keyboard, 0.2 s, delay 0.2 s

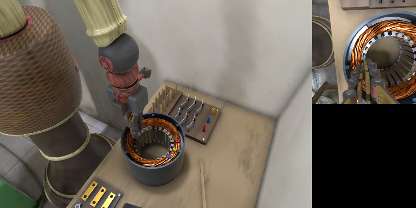R -86 528 355, 0 100 1, 87 0 -50, 2. Camera 684, -3 76 65, 100 4 0

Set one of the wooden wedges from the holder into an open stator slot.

> r5 z3
